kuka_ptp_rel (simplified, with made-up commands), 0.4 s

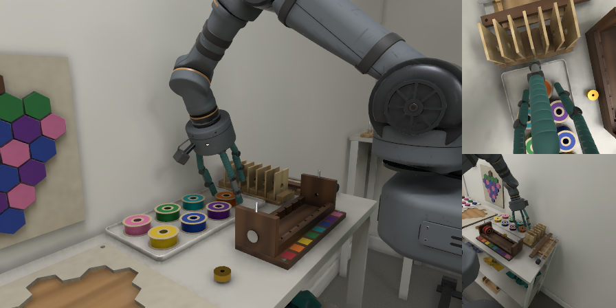R joints -67 67 44 94 -51 55 71, 531 12 39, 1 -44 -90, -87 -45 21, 76. Torso joints 737. Base. Camera 53 609 308, 61 -76 -23, -78 -63 0

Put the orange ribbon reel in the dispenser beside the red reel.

PTP_REL {A1 -0.13, A2 0.12, A3 0.88, A4 -0.07, A5 -0.23, A6 -0.76, A7 0.90}
